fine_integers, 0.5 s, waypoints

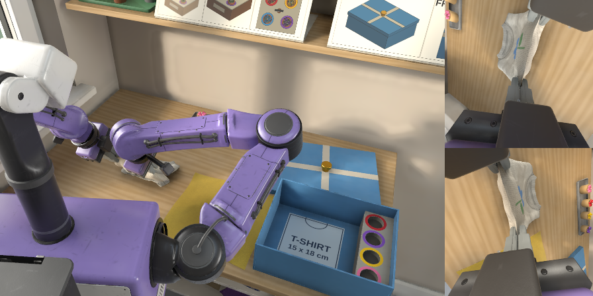R 428 -69 100, 50 -4 -87, 81 -33 48, 5. L 464 45 100, 42 -27 -87, -85 20 -48, 5. Base. Camera -364 -311 841, 77 4 -64, 7 -100 1
42769,-6861,9994,22499,15870,5726,517,46399,4484,9993,-17297,22891,-7197,483,0,0,0

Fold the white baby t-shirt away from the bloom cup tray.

40605,-6172,9092,22774,16084,5448,0,44247,5111,9148,-17461,23060,-6906,0,0,0,-6
